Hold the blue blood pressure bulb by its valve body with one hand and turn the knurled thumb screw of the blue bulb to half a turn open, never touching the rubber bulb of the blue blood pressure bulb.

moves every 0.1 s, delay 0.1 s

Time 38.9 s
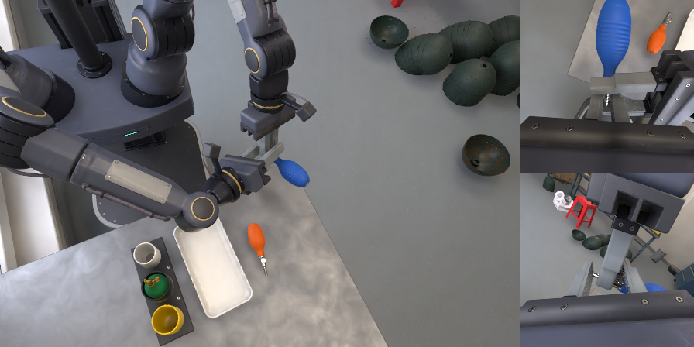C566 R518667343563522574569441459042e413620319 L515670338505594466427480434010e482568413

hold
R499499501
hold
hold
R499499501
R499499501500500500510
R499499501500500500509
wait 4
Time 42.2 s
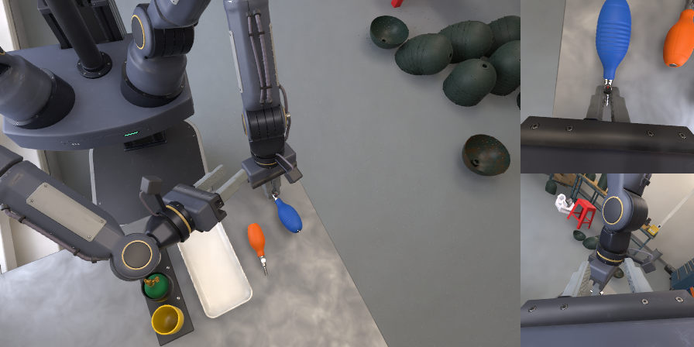C566 R498652319563521574569440458051e397611312 L520694324514596474413500450010e496576385

hold
L499499501500500499518
hold
L499499501500500500500
hold
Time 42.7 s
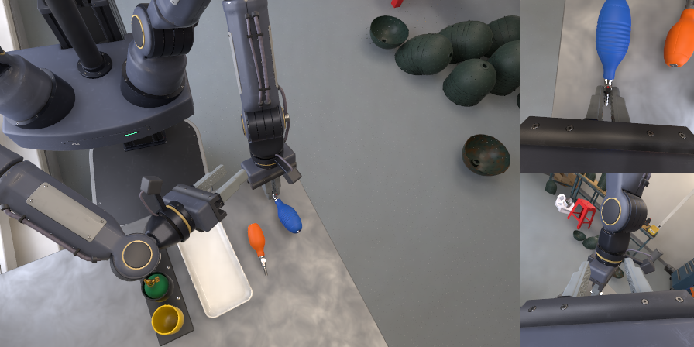C566 R498652319563521574569440458051e397611312 L520694324515596474413500450018e496576384

hold
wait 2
L499498500
L498495501
L498490502
L498484503
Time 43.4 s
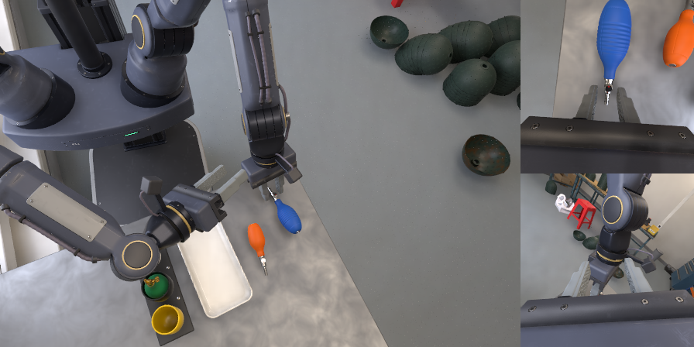C566 R498652319563521574569440458051e397611312 L520692324515596474413500450028e495575386

L496476505
L493467508500500500540
L489462513500500500540
L483461520500500500540
L480462524501500500540
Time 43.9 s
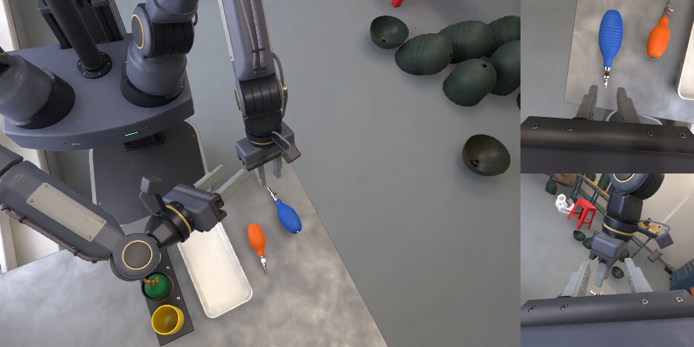C566 R498652319563521574569440459051e397611312 L515675330515595474413500450039e487569403

L480463523500500500531
L483470519
L487478515
L493487508
hold
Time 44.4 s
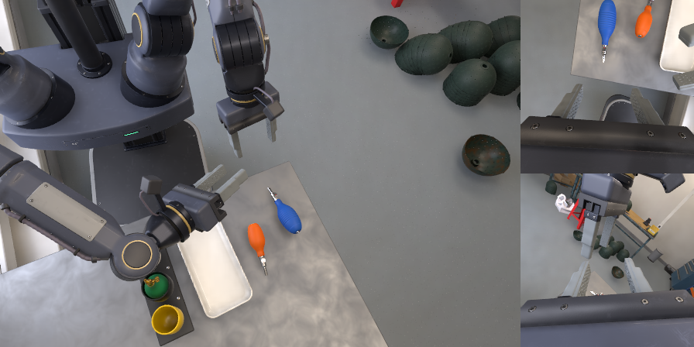C566 R498652319563521574569440459051e397611312 L508661339515595474413500450070e479568420

L498499501
hold
hold
hold
hold
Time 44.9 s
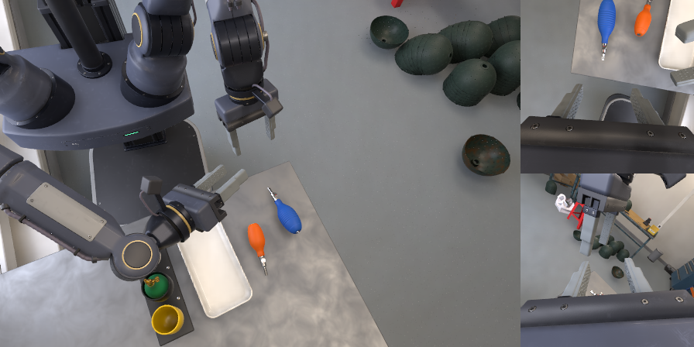C566 R498652319563521574569440458051e397611312 L508661339515595474413500450070e479568421

hold
hold
hold
hold
hold
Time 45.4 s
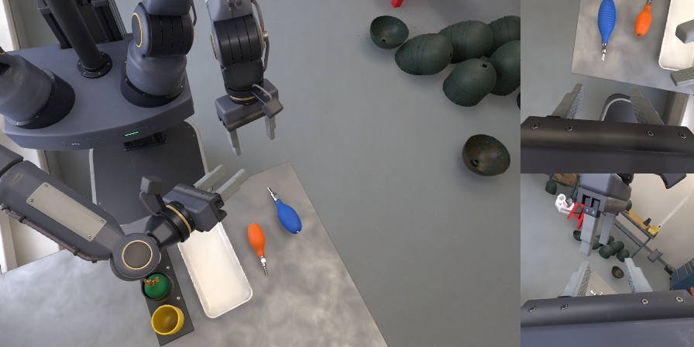C566 R498652319563521574569440458051e397611312 L508661339515595474413500450070e479568421

done
